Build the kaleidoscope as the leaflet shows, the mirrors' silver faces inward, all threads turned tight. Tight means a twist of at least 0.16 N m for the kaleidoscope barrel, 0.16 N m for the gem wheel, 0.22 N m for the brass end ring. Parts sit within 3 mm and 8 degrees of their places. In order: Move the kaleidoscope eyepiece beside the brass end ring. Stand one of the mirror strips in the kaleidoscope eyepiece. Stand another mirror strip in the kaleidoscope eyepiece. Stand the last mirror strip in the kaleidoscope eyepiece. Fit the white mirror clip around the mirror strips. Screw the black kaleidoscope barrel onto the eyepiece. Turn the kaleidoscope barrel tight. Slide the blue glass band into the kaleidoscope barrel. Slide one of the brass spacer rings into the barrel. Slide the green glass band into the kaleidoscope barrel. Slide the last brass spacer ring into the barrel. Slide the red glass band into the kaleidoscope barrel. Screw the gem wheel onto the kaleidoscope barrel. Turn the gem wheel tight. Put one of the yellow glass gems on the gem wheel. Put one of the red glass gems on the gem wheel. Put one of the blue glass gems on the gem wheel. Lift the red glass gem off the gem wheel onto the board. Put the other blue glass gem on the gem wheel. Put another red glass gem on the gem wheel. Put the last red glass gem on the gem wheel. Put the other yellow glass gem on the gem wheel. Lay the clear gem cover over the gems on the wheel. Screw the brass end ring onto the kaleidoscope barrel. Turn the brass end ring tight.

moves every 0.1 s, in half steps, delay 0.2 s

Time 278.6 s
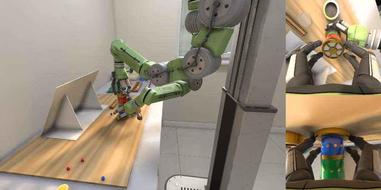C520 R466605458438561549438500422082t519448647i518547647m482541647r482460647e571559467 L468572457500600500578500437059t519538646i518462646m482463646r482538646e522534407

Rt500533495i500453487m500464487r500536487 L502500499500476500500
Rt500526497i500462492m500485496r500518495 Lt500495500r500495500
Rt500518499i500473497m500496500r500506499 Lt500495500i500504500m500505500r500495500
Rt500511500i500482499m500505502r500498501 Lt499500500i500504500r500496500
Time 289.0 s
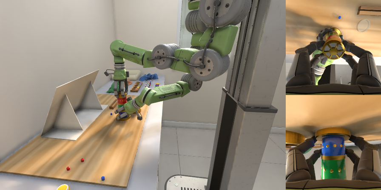C520 R466605458438561549438500422080t518451646i518547646m482531646r482470646e571559467 L468573457501600500514500599042t520529646i518471646m482474646r482527646e525515405

Rt500508500i500486500m500498500r500502500 Li502545478m502543477r502456477
Rt500510500i499483499m500493499r500506499 Li502545478m502544477r502456477
Rt500512500i499481499m500492499r500508499 L499500498501506502500i502545478m502544477r502456477
Rt500510500i499483499m500496499r500504499 L499500498501516502500i502545478m502544477r502456477
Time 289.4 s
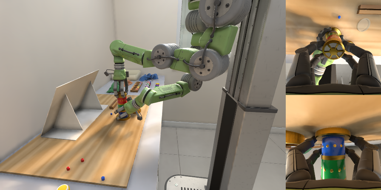C520 R466605458438561549438500422080t518451646i518547646m482530646r482471646e571559467 L468573457501600500514500599042t519529646i518471646m482474646r482527646e525515405

Rt500508500i499486500m500502500r500499500 L497500499501522502500i502545478m502544477r502456477
Rt500507500i499487500m500505501r500495501e500498500 L497500499500526500500i502545478m502544477r502456477e498508501
Rt500506500i499489500m500506501r500494501 L497500499500526500500i502545478m502544477r502456477
Ri499490500r500495501 L498500501501526502500i502545478m502544477r502456477
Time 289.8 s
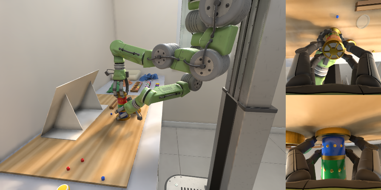C520 R466605458438561549438500422080t519452646i518547646m482529646r482473646e571559467 L468573456501600500529500596042t519529646i518471646m482474646r482527646e525516405

Rt500505500i499490500m500504500r500496500 L498500501501526502500i502545478m502544477r502456477
Rt500506500i499489500m500501500r500499500 L500502500500524500500i502545478m502544477r502456477
Rt500509500i499485499m500496499r500504499 L498500501500520500500i502545478m502544477r502456477
Rt500513500i499480498m500490498r500510498 L498500501501516502500i502545478m502544477r502456477
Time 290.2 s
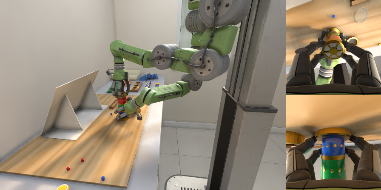C520 R466605458438561549438500422080t519451646i518547646m482533646r482468646e571559467 L468574456501600500546500589042t519529646i518471646m482474646r482527646e525515405

Rt500514500i499478498m500490498r500510498 L498500501501510502500i502545478m502544477r502456477
Rt500511500i499480499m500495500r500505499 Li502545478m502544477r502456477
Rt500505500i500491500m500509502r500491502 Li502545478m502544477r502455477
Rt500504500i500492500m500512502r500489502 Li502545478m502544477r502456477
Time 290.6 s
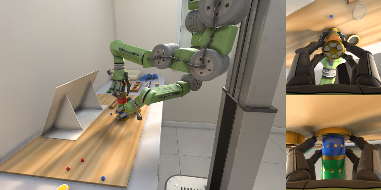C520 R466605458438561550437500422079t519452647i518547646m482525645r482476645e570559467 L468574456501600500552500585042t519529646i518471646m482474646r482527646e525515405

Rm500509501 Li502545478m502544477r502456477
Rr500496500 Lt499484495i501525492m501524491r501475491
Rt499507500i500485499m500496499r500504499 Lt501500500i500501500m500501500r500499500
Rt499512500i500477498m500488498r500512498 Lt500501500i500499500m500499500r500501500
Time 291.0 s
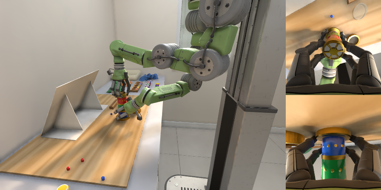C520 R466605458438561550437500422080t519452646i518548647m482536647r482466647e570559467 L468573456500600500552500585042t519530646i518471646m482474646r482527646e525515405

Rt499518499i500469496m500480496r500519496 Lt500501500i500499500m500499500r500501500
Rt500517499i500473497m500487497r500513497 Lt499502500i500499500m500499500r500501500
Rt500513499i500479498m500498499r500502499 Lt500503500i500498500m500499500r500501500
Rt500511500i500483499m500504501r500497501 Lt499509500i500492500m500490500r500510500
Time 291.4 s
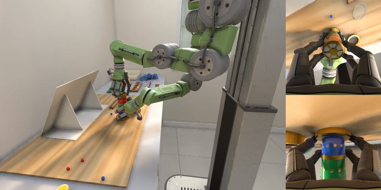C520 R466605458438561549438499422079t518452646i518547647m482524645r482477645e571559467 L468574456500600500553500585047t519532646i518468646m482470646r482530646e525515405

Rt500504500i500493500m500513502r500488502 Lm500487500r500512500
Lt499504500r500509500
Rt500504500m500507501 Lm500496500r500503500
R502500499t500502500i500496500m500499500r500501500 Lm500501500r500499500
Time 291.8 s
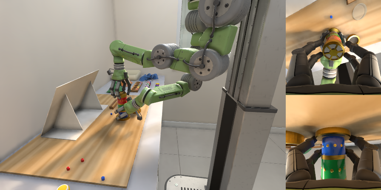C520 R466605458438561549438499422080t519451646i518548646m482534647r482468647e571559467 L468574457500600500553500585062t518540646i518461646m482459647r482541647e525515405

Rt500501500i500499500m500494499r500506499
R502498499t500499500i500501500m500495499r500505499
Rt500499500i500502500m500498499r500502499
Rt500498500i500502500m500501500r500499500 L502490499
Rt500497500i500503500m500503500r500497500 L503474498
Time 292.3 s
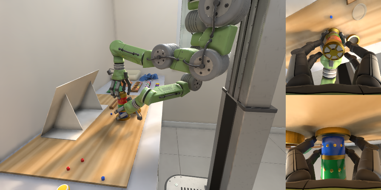C520 R466605458438561549438500422083t519450646i518549646m482531646r482471646e571559467 L468574457500600500553500585063t518539646i518461646m482460647r482540647e525515405

R508494495t500493500i500509500m500513501r500487501 L502462496t500495500i500506500m500506500r500494500
R517486486t500489500i500517500m500524501r500476501 L502458496500498500500t500489500i500511500m500511500r500489500e497490502
R534482478493496493500i500512500m500523500r500476500 L502454489500486500500t500488500i500512500m500512500r500488500e497496499
R553482471485492484500t500497500i500503500 L504448473498470501500t500489500i500512500m500512500r500488500
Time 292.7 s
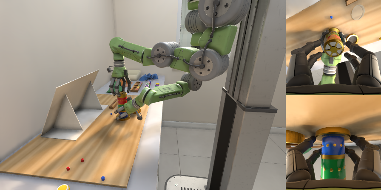C520 R467604457438561549438500422095t519444646i518555647m482539647r482463647e572559467 L468568456500600500553500585057t518536646i518463646m482463647r482537647e525513404

R567476471479490475500t500502500i500497500 L505444463498456501500t500489500i500511500m500512500r500488500
R581468479475490468500t500504500i500495500m500502500r500497500e535498525 L506442458500450500500t500493498i500511497m500511497r500489497
R580458499472494468500i500496500 L506450461500454500500t500500501i500501500m500501500r500499500
R567452526473498470500e518494510 L504472469499466498500t500500501i500502500m500502500r500498500e501500487
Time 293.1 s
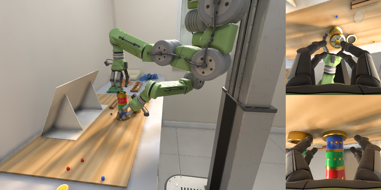C520 R480600451445575537443499418105t519440647i518562647m482558646r482443646e579557472 L468557451499600500530500595027t518521646i518478646m482478647r482522647e526510401

R549450554477504472500e525486503 L503490482499480498500t500487496i500518494m500518494r500482494
R531452575483512477500 Lt500499500i500500501m500501501r500499501
R513456587486516483500 Lt500494498i500507498m500508498r500492498
R499460591490518485500 Lt500505502i500492503m500492503r500508503
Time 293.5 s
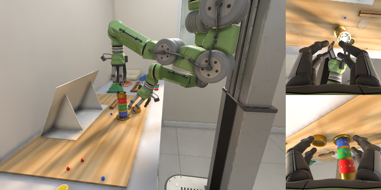C520 R493590458462590521442495419100t519442646i518559647m482558647r482442647e585555473 L469551445500600500508500600009t518514644i518489643m482489643r482511643e527510399

R491460594491520487500 L501498497i500494502
R483462592492522488500 Lt500504502
R476460589491526487500
R471456585490528485500
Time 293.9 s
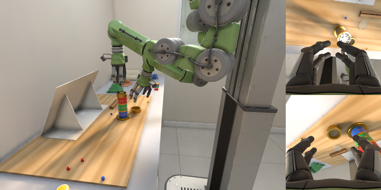C520 R493582478475595517431495427100t519442646i518559647m482558647r482442647e578552470 L469551445500600500509500600019t518518646i518483646m482483646r482517646e527510399

R468452577488528484500
R465444565482528483500
R471444547480526484500
R483452525483520485500
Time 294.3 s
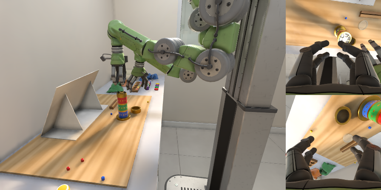C520 R487572496490599511418498443100t519442646i518559647m482558647r482442647e559541474 L469551445500600500509500600022t518519647i518481646m482482646r482518646e527510399

R493468507489512490500
R497484499
hold
R502500496500500500500
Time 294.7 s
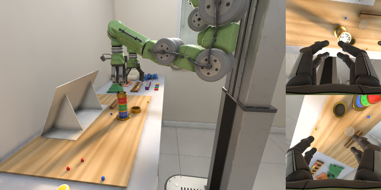C520 R483564501500600501411500455100t519442646i518559647m482558647r482442647e551529478 L469551445500600500509500600022t518519647i518481646m482482646r482518646e527510399

hold
hold
B500499498
B501495489
B502488475
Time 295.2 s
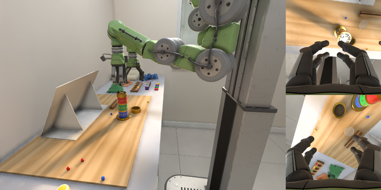C520 R483564501500600501411500455100t519442646i518559647m482558647r482442647e552529478 L469551445500600500509500600022t518519647i518481646m482482646r482518646e527510399

B503482461
B504476449
B504471440
B504468433
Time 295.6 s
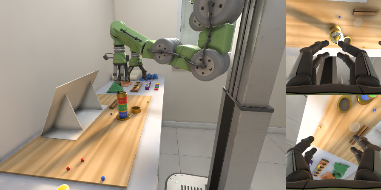C520 R491564515500600501407500463100t519442646i518559647m482558647r482442647e558529489 L471551460500600501518499598022t518519647i518481647m482481646r482518646e525510413

B505466428
B505466426
B504466427
B504468431
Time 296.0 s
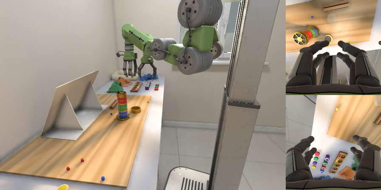C520 R514564548500600501402500483100t519442646i518559647m482558647r482442647e575529508 L484551499500600500538500593022t518519647i518481647m482481646r482518646e527510441

B504471437
B503475446
R499496495 B503480458
B502486471
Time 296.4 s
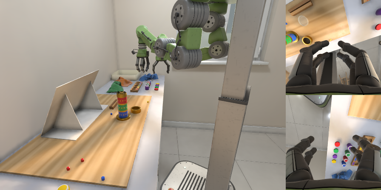C520 R543564574500600500400500503100t519442646i518559647m482558647r482442647e594529522 L504551532500600500556500583022t518519647i518481647m482481646r482518646e533510465

L497498492 B501493484
B502498492
B505497488
B510493474
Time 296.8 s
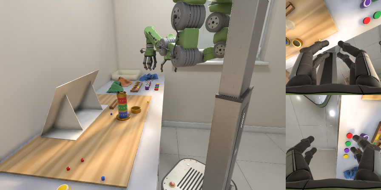C520 R555564582500600500401500511100t519442646i518559647m482558647r482442647e600529525 L513551544500600500562500579022t518519647i518481647m482481646r482518646e536510472

B515489460
B520486449
B523483439
B526480432
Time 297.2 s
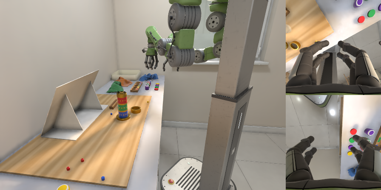C520 R565563590500600501402500520100t519442646i518559647m482558647r482442647e606529532 L519551555500600500569500573022t518519647i518481647m482481646r482518646e537510487

B527479428
B527479426
B526480427
B525481431
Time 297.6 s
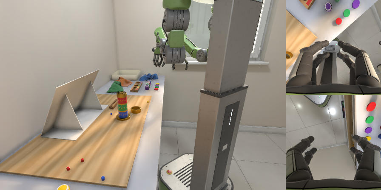C520 R592564609500600500408500540100t519442646i518559647m482558647r482442647e620529543 L540552585500600500582500557022t518519647i518481647m482481646r482518646e543510513

B523482438
B520485447
B516488458
B511492470
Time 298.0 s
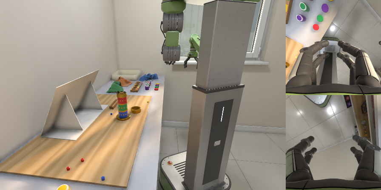C520 R621564620500600500418500557100t519442646i518559647m482558647r482442647e634529549 L566551607500600500592500539022t518519647i518481647m482481646r482518646e553510535

B506496484
hold
hold
hold
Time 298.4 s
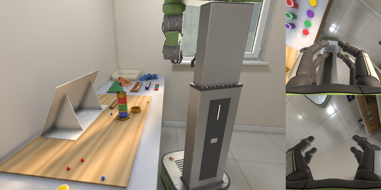C520 R633564623500600500423500564100t519442646i518559647m482558647r482442647e639529550 L577551614500600500595500532022t518519647i518481647m482481646r482518646e557510541

hold
hold
hold
hold
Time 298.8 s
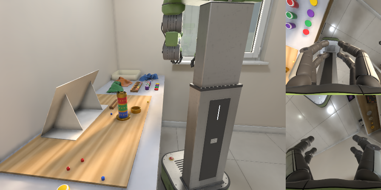C520 R632564622501600501423500563100t519442646i518559647m482558647r482442647e639529551 L575551613500600500595500532022t518519647i518481647m482481646r482518646e557510541

hold
hold
R497502496 L497504496
R500516498e500518502 L498518498e500518502
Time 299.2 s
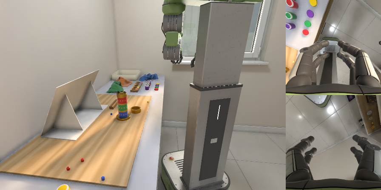C520 R633564623500600500423500563100t519442646i518559647m482558647r482442647e639529551 L576551613500600500595500532022t518519647i518481647m482481646r482518646e557510541

R500534500e500534502 L500532498e500532502
R500544498e500544502 L500542498e500542502
R500540498e500542502 L500542498e500542502
R499532496e500534502 L499532496e500536502
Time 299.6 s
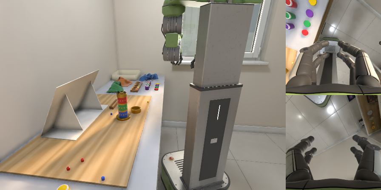C520 R632569623500600500423500563100t519442646i518559647m482558647r482442647e639536551 L576557613500600500595500532022t518519647i518481647m482481646r482518646e557516541

R499516496e500520502 L499516496e500520502
hold
hold
hold
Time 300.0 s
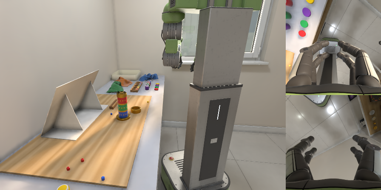C520 R633575623500600500423500563100t519442646i518559647m482558647r482442647e639540551 L576563613500600500595500532022t518519647i518481647m482481646r482518646e557521541

hold
L480500503500492500500
L456498505500480502500
L428500503501466504500
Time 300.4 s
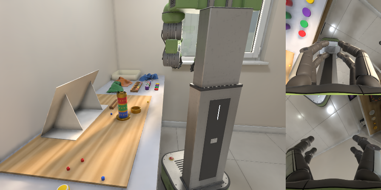C520 R633575623500600500423500563100t519442646i518559647m482558647r482442647e639540551 L574563614500600500594500534022t518519647i518481647m482481646r482518646e556521542

L405504499503454504500
L385508490503442506500e462524488
Re500500502 L373512479503434508500e459532484
L370514474503430508500
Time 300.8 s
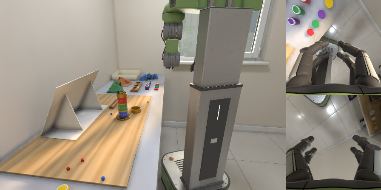C520 R633575623500600500423500563100t519442646i518559647m482558647r482442647e639540551 L555564614497600501577502563022t518519647i518481647m482481646r482518646e549524540

L370514470505426507500
L371514466505424507500
L372516461507422509500
L374518459509422509500
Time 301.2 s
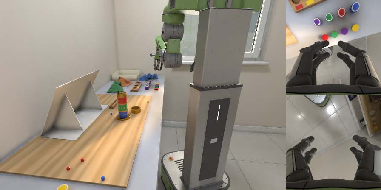C520 R633575623500600500423500563100t519442646i518559647m482558647r482442647e639540551 L526567608492600501533501595022t518519647i518481647m482481646r482518646e541530535

L374518457509420509500
Re500498502 L374518455511418508500e468524487
L375518455513418508500
L377518452513416508500
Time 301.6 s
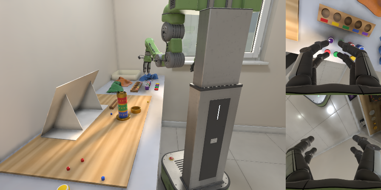C520 R632575623500600500423500563100t519442646i518559647m482558647r482442647e639540551 L498571600486599502473494596022t518519647i518481647m482481646r482518646e534537531

L379518450515416508500
L379518448517418507500
L379518448517418507500
L380518448519418507500
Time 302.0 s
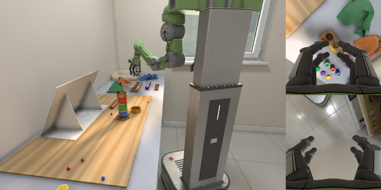C520 R632575623500600500423500563100t519442646i518559647m482558647r482442647e639540551 L471575589480598503422482560022t518519647i518481647m482481646r482518646e525543529

L380518446522418509500
L382518444522418509500
L384518441523420506500
L383518439526422508500
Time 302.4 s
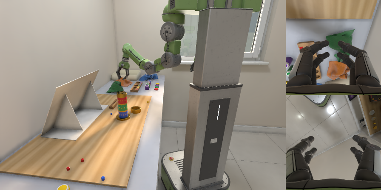C520 R632575623500600500423500563100t519442646i518559647m482558647r482442647e639540551 L445580577474596503403474500022t518519647i518481647m482481646r482518646e514548528

L383518437526422508500
L387518435525426506500
L388518434525428506500
L390518430527430506500
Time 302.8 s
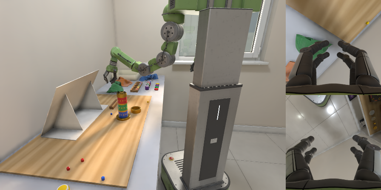C520 R632575623500600501423500563100t519442646i518559647m482558647r482442647e639540551 L419584564468595504421476443022t518519647i518481647m482481646r482518646e502549525

L393518428528432508500
L401516422525436506500
L413516423525442506500
L435512431521454505500
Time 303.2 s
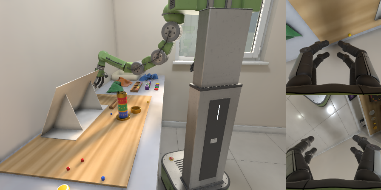C520 R632575623500600500423500563100t519442646i518559647m482558647r482442647e639540551 L395589548463593504462489408022t518519647i518481647m482481646r482518646e489545520

L457508444515466504500
R502500500 L478510465509482503500
L496516485503492504500
L502512498500498502500
